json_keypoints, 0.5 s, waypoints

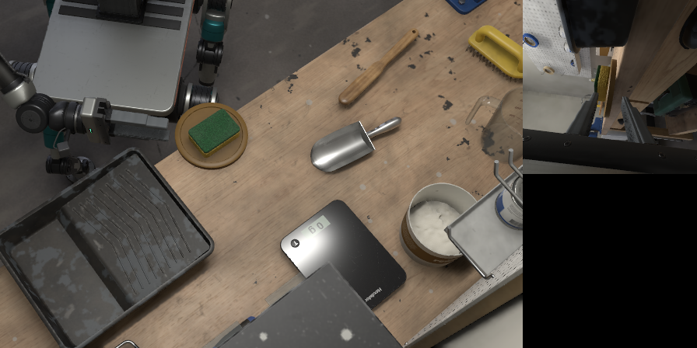R 408 190 6, 0 100 0, 0 0 -100, 44. Camera 1081 388 1367, -40 2 -92, -11 99 7
{"arm": {"points": [408.3, 69.7, 6.4, 408.2, 189.7, 38.5, 408.2, 189.7, -25.9]}}

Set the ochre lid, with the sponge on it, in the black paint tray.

{"arm": {"points": [407.8, 104.0, 7.8, 407.8, 224.1, 39.5, 407.6, 223.8, -24.9]}}
